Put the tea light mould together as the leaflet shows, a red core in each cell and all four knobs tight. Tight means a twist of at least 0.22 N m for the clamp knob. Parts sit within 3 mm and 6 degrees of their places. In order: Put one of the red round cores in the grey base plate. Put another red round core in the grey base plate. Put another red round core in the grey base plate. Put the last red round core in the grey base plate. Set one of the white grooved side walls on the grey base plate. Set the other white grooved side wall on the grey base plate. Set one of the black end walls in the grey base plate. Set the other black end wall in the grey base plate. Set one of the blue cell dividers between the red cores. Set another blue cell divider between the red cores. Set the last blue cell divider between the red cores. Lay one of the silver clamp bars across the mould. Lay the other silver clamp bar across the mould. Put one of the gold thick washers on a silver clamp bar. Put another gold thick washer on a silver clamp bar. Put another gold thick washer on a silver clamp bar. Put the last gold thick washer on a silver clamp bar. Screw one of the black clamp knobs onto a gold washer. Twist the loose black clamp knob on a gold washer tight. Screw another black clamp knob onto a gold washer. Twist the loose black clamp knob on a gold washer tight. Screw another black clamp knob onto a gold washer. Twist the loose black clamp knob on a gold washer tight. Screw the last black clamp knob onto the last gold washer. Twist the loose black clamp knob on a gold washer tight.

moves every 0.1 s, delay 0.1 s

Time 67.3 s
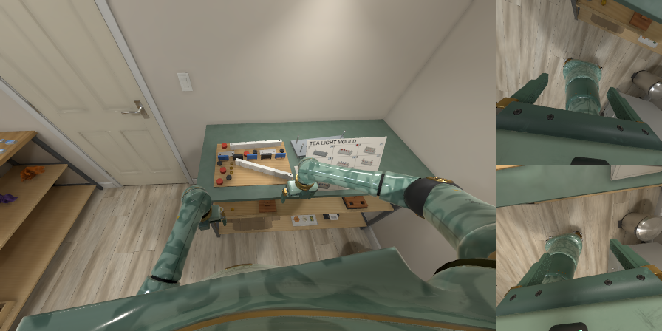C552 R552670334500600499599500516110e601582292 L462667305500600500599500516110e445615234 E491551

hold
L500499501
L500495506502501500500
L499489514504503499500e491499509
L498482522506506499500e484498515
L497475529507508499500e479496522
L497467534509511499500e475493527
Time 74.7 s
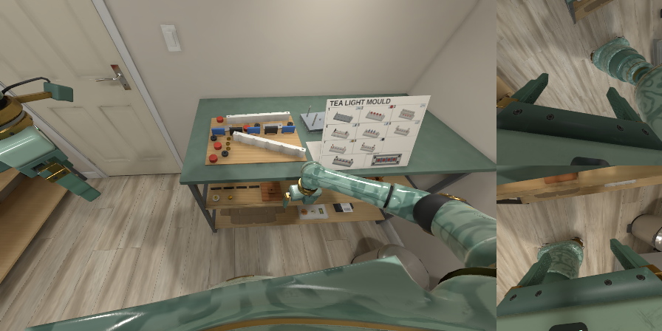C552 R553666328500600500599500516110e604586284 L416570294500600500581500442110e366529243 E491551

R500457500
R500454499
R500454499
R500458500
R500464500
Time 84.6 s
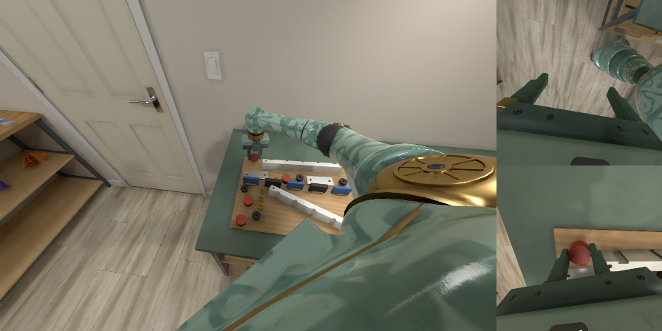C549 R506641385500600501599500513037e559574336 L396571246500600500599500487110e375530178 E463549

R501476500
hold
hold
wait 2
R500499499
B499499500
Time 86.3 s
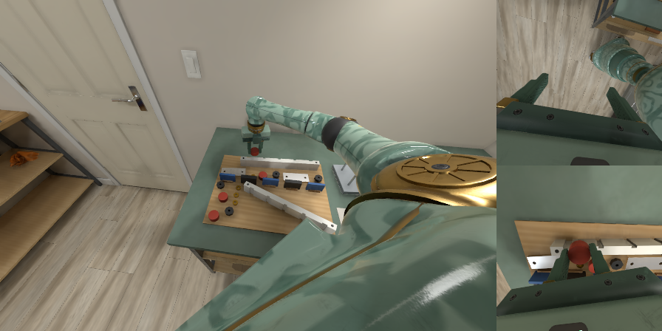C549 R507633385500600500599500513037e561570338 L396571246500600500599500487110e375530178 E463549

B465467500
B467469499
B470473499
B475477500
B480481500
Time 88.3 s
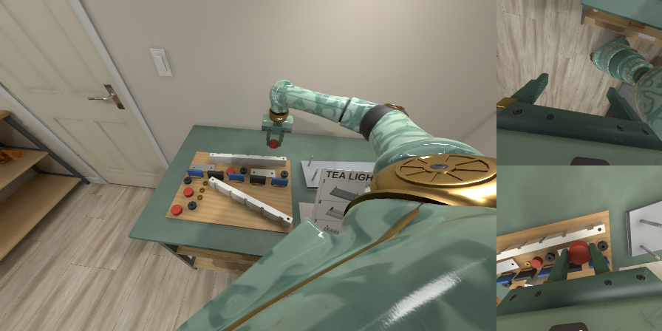C549 R530619381500600501599500484037e584558333 L396571246500600500599500487110e375530178 E463549

R565500489499520500500
R565500489500520500500
R565499490500519500500
R564499490500519500500
R564500490500519500500
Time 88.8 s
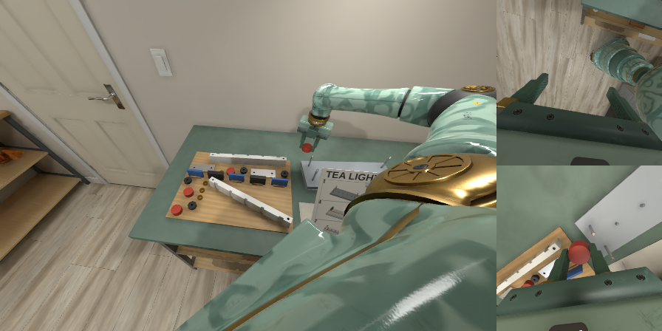C549 R564619376500600500586500449037e605542320 L396571246500600500599500487110e375530178 E463549

R564500490500520500500
R564499490500520500500
R564499490499519500500
R564500490499519500500
R564500490500519500500e506494489
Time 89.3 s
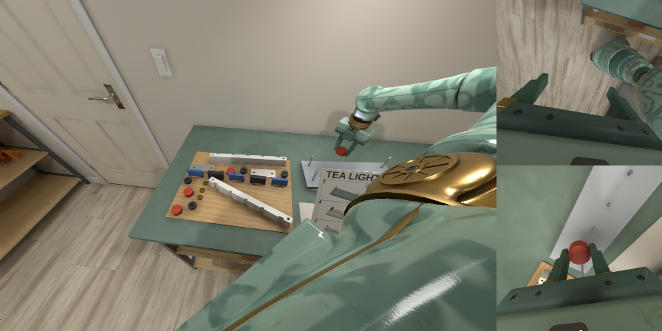C549 R598619371500600500563500422037e611527310 L396571246500600500599500487110e375530178 E463549

R565500490501519500500
R562504490500519500500
R552519491500519500500
R537535494500516499500
R520543497500509499500
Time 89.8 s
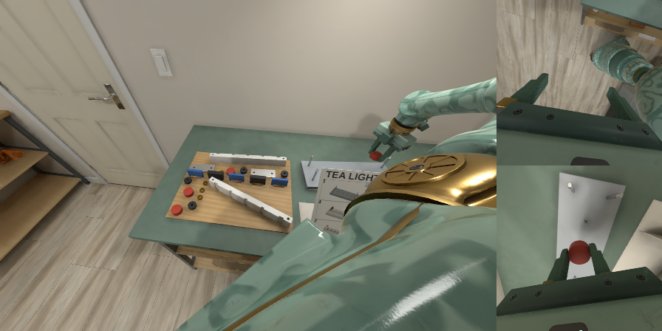C549 R630623366499600500532501405037e613528308 L396571246500600500599500487110e375530178 E463549

R507542499500503499500
R500533500
R498522500
R498511500
R499504499
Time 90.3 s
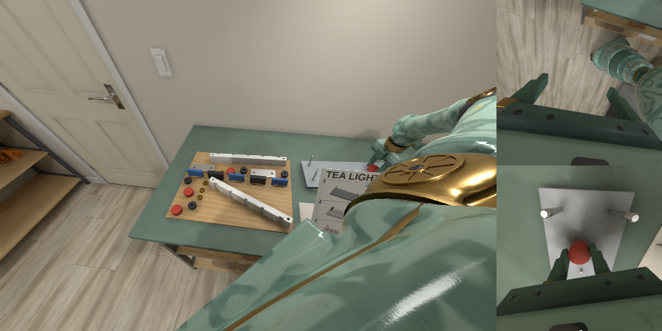C549 R636641365500600500524500403037e609541314 L396571246500600500599500487110e375530178 E463549

hold
hold
R502496496499500500500
R505494493
R505495494
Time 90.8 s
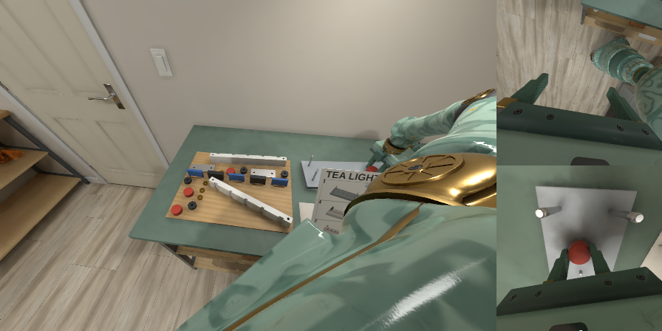C549 R636642364500600500524500403037e609541314 L396571246500600500599500487110e375530178 E463549

hold
hold
hold
R500500501500500499500
R500501501
R500503501
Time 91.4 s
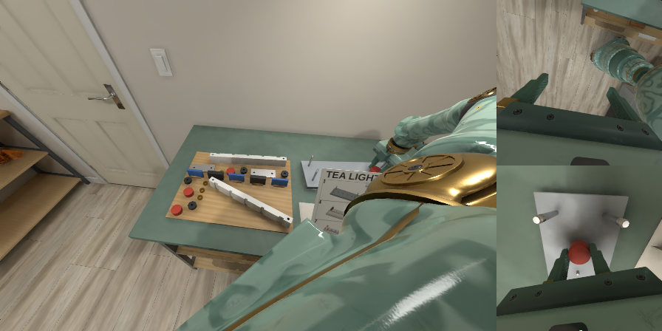C549 R637640363500600499524499403037e610540314 L396571246500600500599500487110e375530178 E463549

R500505500
R500506500
R500506500500500499500
R500506500
R500506500
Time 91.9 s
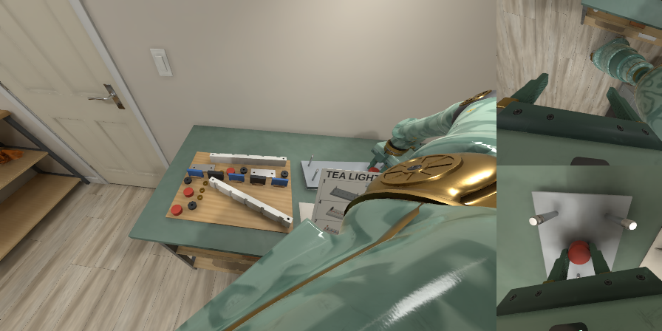C549 R637643363501600499524499403037e609542315 L396571246500600500599500487110e375530178 E463549

R500504500
hold
hold
R500501500500500500515
hold
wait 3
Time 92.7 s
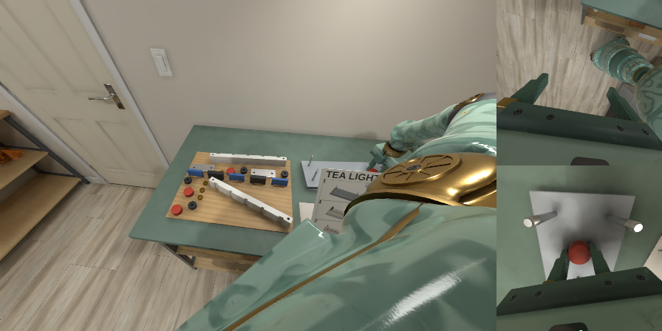C549 R637645363501600500524499403037e609543316 L396571246500600500599500487110e375530178 E463549

hold
R500489499
R500471499
R499453499500499500500
R496443499499496501500
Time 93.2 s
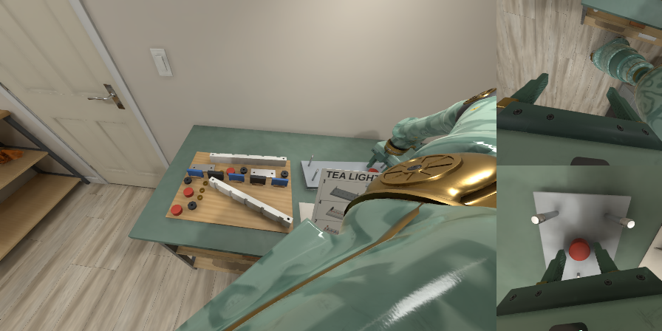C549 R637640363502600500524499403052e610539313 L396571246500600500599500487110e375530178 E463549

R482448497499491501500
R460464495500485501500
R444482494500481500505
R437493493499479500500e500486493
R434498493499479501500
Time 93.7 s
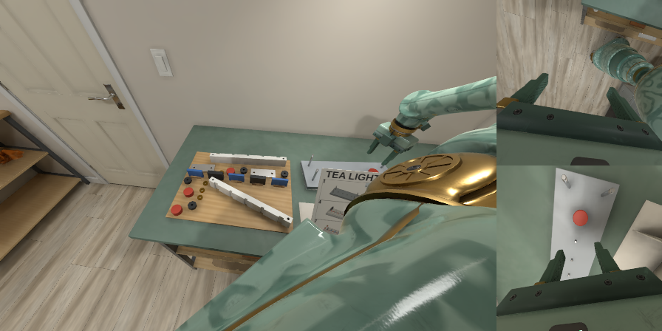C549 R623619362502600500543499410057e614520304 L396571246500600500599500487110e375530178 E463549

R434500493499480501500
R435500493499480501500
R434500492499480501500
R434500493500480501500
R435500493500480501500
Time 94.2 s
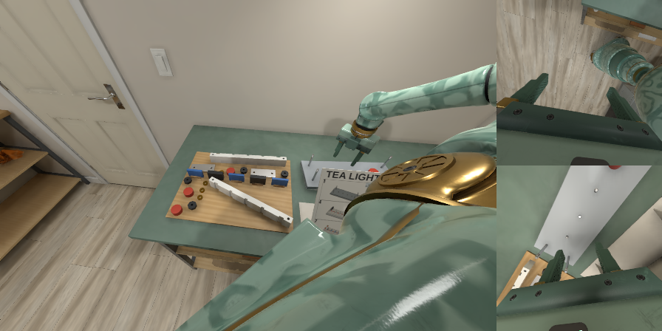C549 R588618358501600499573498431057e612519306 L396571246500600500599500487110e375530178 E463549

R436500493500480501500
R436500493500480501500
R435500493500480501500
R435500493500480500500
R436499493500480500500
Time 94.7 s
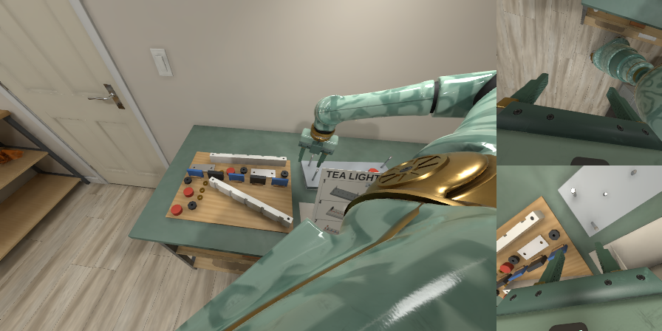C549 R554618354501600500593499463057e608534316 L396571246500600500599500487110e375530178 E463549

R436499493500480500500e466554526
R436500493500480500500e459546526
R435500493500480501500
R435500493500480501500
R436499493500480500500
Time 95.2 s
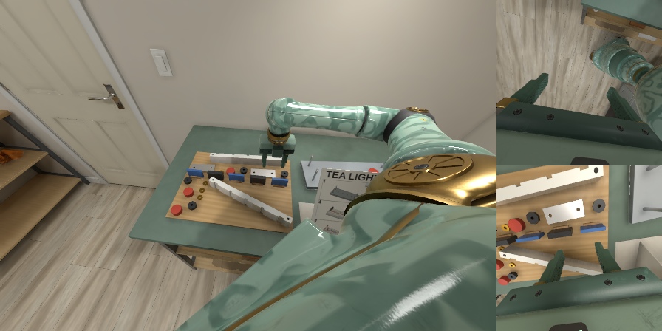C549 R519618351500600499600500499057e588560330 L396571246500600500599500487110e375530178 E463549

R436499493500480500500
R436499493500480501500
R436500493501480501500
R436500493501481501500e437512501
R436499493500481501500e436510496
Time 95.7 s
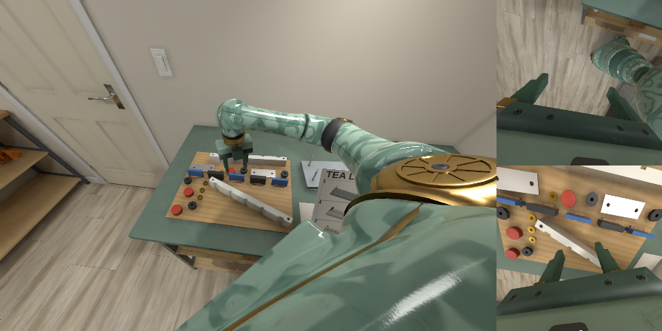C549 R485618347501600499594500535057e556571338 L396571246500600500599500487110e375530178 E463549

R436499493500480501500e436506492
R436501493501480501500e436502487
R436501493501480501500e436499482
R443511493501481501500
R456530495501482501500
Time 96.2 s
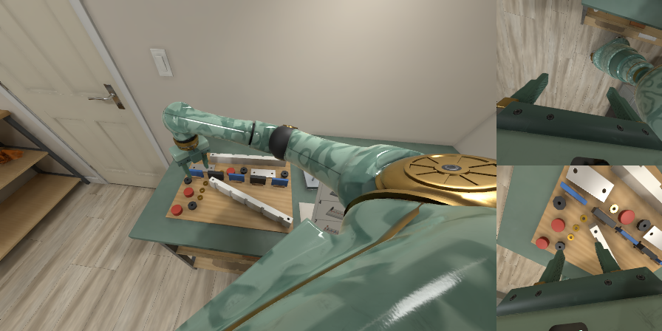C549 R451618343501600499575500567057e521573332 L396571246500600500599500487110e375530178 E463549

R472543498501487501500
R488548500
R499543501500499502500
R502534501
R502522501
